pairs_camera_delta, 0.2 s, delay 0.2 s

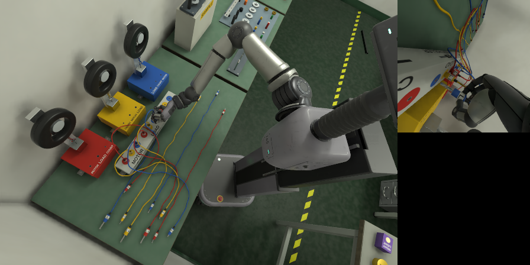R -210 -81 841, -97 -3 22, -13 89 -43, 5, tips 15 26 90, 15 49 92, 5 37 54, -8 36 48. Base. Camera 891, 17 -35 -92

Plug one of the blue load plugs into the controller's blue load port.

position x=-1 y=+2 z=+5 rotation rx=+0.0 ry=+0.0 rz=+0.0 grip=-5 thumb thumb_x=+0 thumb_y=+3 thumb_z=-1 index index_x=+0 index_y=-4 index_z=-2 middle middle_x=+0 middle_y=+0 middle_z=+0 ring ring_x=+0 ring_y=+0 ring_z=+0
